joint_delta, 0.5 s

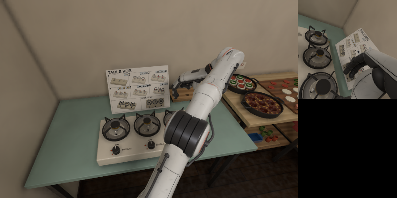R joints 48 33 57 -2 120 -133, 557 -337 230, -2 7 -100, 66 75 4, 67, tips 21 23 176, 34 111 178, 9 110 178, -14 57 94, -30 55 84. Torso joints 373. Base. Camera 9 -21 762, 73 -15 -67, -21 -98 0

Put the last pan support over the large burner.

R498436532487491507499t500501500i500499500m500499500r500500500l500500500 B500500500
